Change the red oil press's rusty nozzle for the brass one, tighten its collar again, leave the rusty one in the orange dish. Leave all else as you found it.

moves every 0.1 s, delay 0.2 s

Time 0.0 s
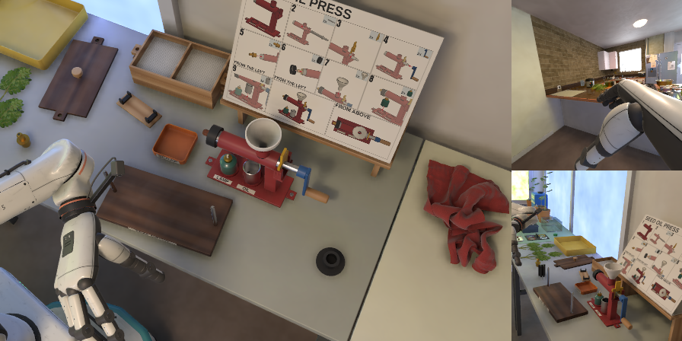C563 R446735306563559450472457414136t521485675i530648677m506649678r482650673l460647646e343690293

hold
B504499500
B516495500
B531490500
B543486500
B550483500
R501500500 B553483500
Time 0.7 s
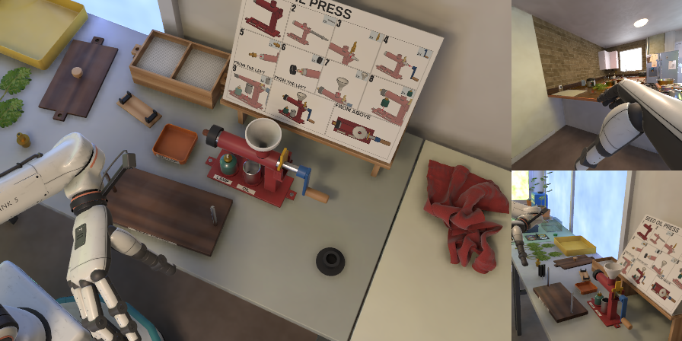C563 R456735313563559451473458414136t521485675i530648677m506649678r482650673l460647646e353690300

B549484500
B540487500
B528491500
B512496500
hold
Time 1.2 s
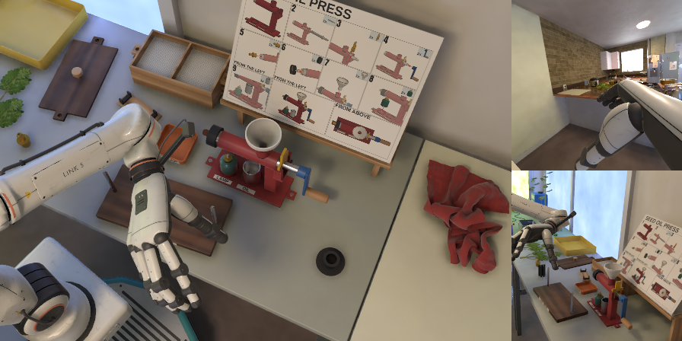C563 R478736327563560450472457414136t521484675i530648677m506649678r482650673l460647646e374690314

hold
hold
hold
hold
hold
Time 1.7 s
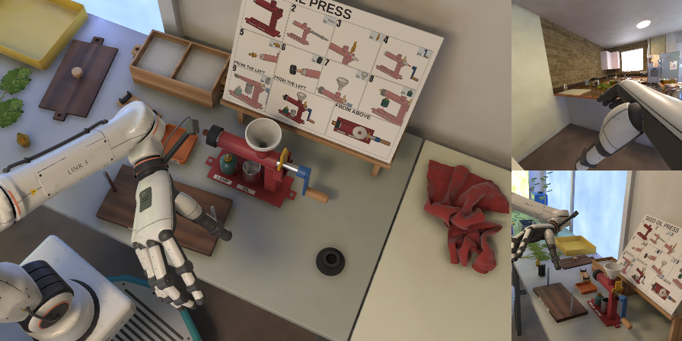C563 R477735327563559450472457414136t521484675i530648677m506649678r482650673l460647646e374690314

hold
Rr500499500
Ri501500500m501500500r500478502l501493503
Ri503500500m502500500r500439488l503462509
Ri503500500m503500500r503414448l509419487
Rr504436425l509418448
Rr503473443l505453435
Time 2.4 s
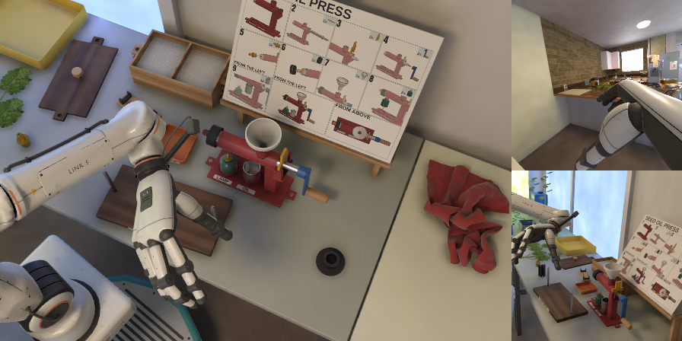C563 R477735327563559450472457414136t521484675i532648677m507649678r482602668l462620654e374690314

Ri501500500l501491458
Rl501503483
Rt500501500i500496501m500498500r500501494l501502493
R499500502499499501500t500507501i500490501m500493500
R499501504497498502500t500512501i500486501m500488500
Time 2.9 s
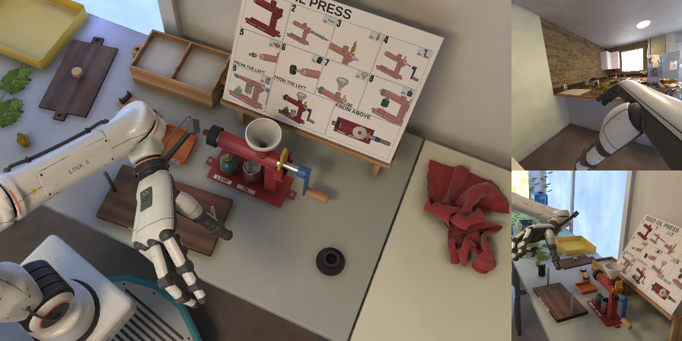C563 R477735327563559450472457414136t521484675i534648677m509649678r486556599l470555587e374690314

R498503508494497504500t500515501i500489500m500488500
R496506513491496506500t500513500i500489500m500488500
R495507518488494508500t500512500i500489500m500488500
R494508520486493510500t500513500i500489500m500488500
R493509521486493510500t500513500i500489500m500488500
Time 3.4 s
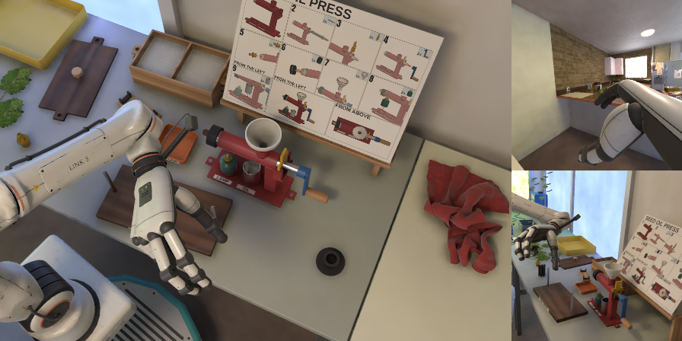C563 R476737332562558447481446418106t522503677i533629678m509632678r486557594l470556584e377690316

R494509523486492510500t500511500i500489500m500488500
R494508523486492510500t500501500i500500499m500499500
R494509522486493510500t500512499i500494499m500494499r500500497l500500498
R494509523486492510500t500501500i500497500m500496500r500500499l501500500
R494509523486492510500t500502500r500500501l500500501
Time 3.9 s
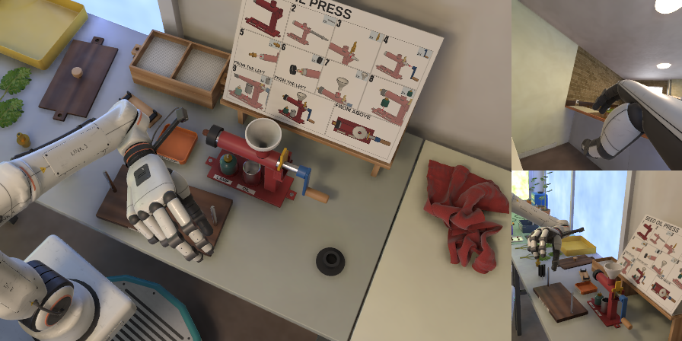C563 R472742343559554440503424435079t522517677i533616678m509618678r486557594l470556584e382689322

R493509523486492510500t500506500i500497500m500497500r500500501l500500501
R493509523486493510500t499500500i500501500m500499500l500500501
R494508523486493510500t500499500i500501500
R494508523486493510500
R493508522486493510500
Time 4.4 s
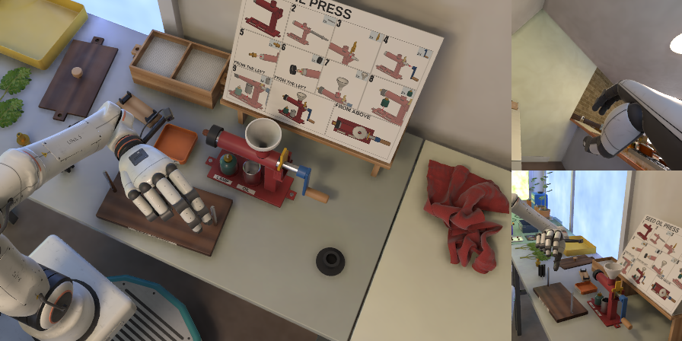C563 R468746356558547434525412460067t521524676i533611678m509612678r486557594l469556584e385689330

R493508522486493510500
R492508522486493510500
R491509522485493510500
R492508522485494510500
R491508523485494510500
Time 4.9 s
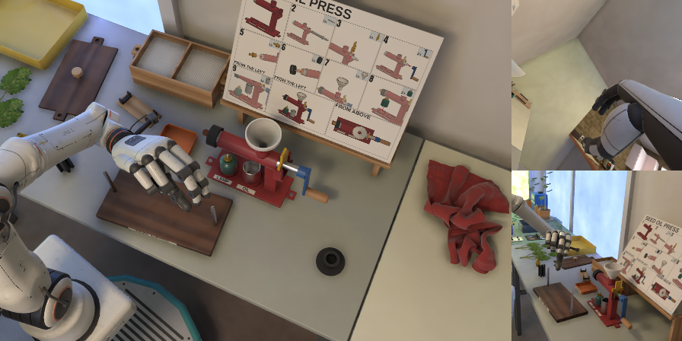C563 R464751369559538429545411490069t521521676i533612678m509612678r486557594l470556585e386690337

R491508523486493510500
R491508522486493510500
R490508522486494509500
R490508523486494509500
R490508524486493510500
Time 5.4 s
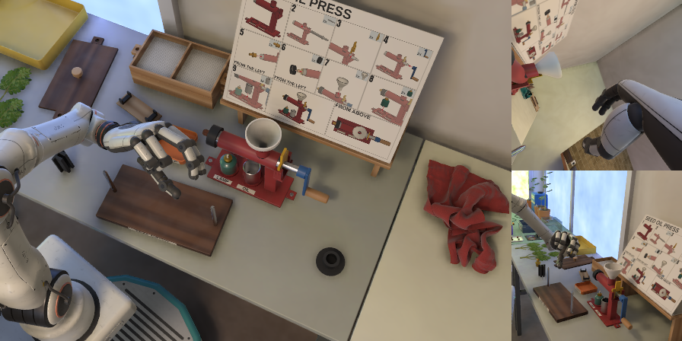C563 R459755382562527426559422522069t521521676i533612678m509612678r486557594l470556585e385692344

R490508524485493510500
R491508523486494510500
R491509523486494510500
R491509523486494510500
R491509524486494510500
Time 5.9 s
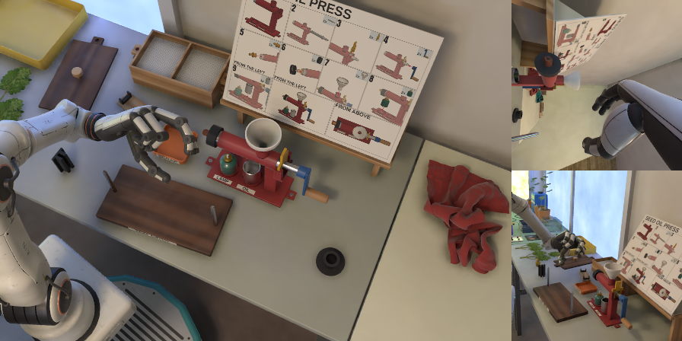C563 R453759395566516427567444549069t521521676i533612678m509612678r486557594l470556585e383693349

R492509523486494510500
R492509523486494510500
R492509523486494510500
R492509522486494511500
R493510521486494511500
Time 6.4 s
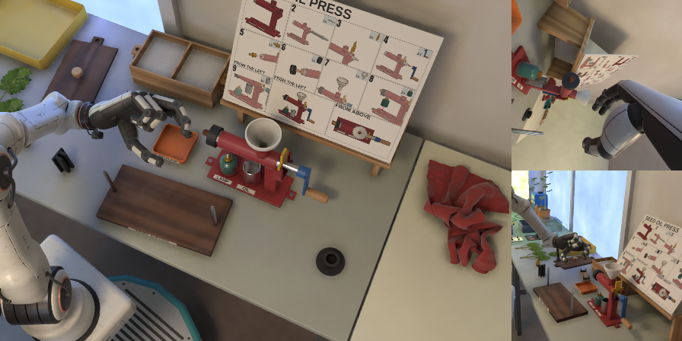C563 R448764409572506431568474568069t521521676i533612678m509612678r486557594l470556585e381695354

R494510521486493510500
R494510520486493510500
R494509520486494510500
R495509519486494511500
R496509518486494511500
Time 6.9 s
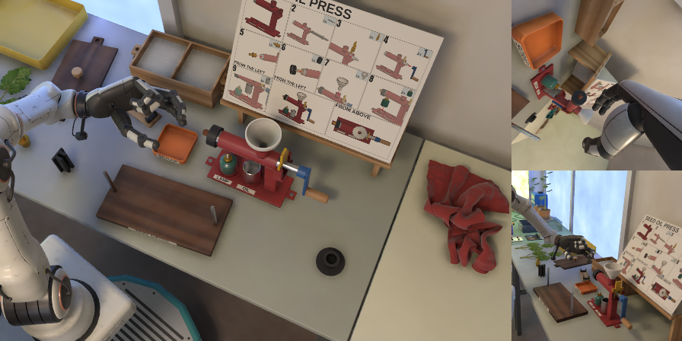C563 R444770422578500438562507578069t521521676i533612678m509612678r486557594l470556585e380696357

R496509516486493510500
R497508514486493510500
R499507512486494510500
R501507511486494511500
R503506508486494510500
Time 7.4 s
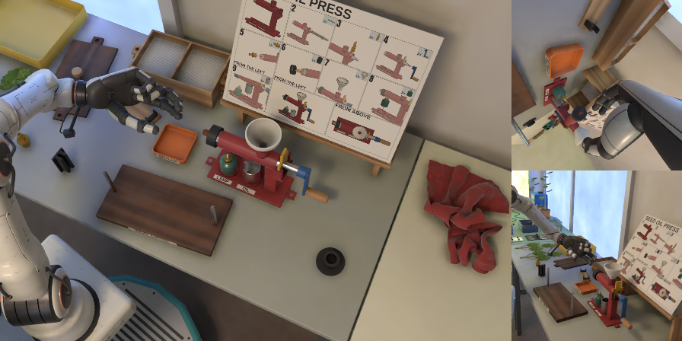C563 R442775432585497448549541577069t521521676i533612678m509612678r486557594l470556585e379697359

R504505505487494510500
R507504503488495509500
R509502500491496507500
R509501498494497504500
R508500497497498503500
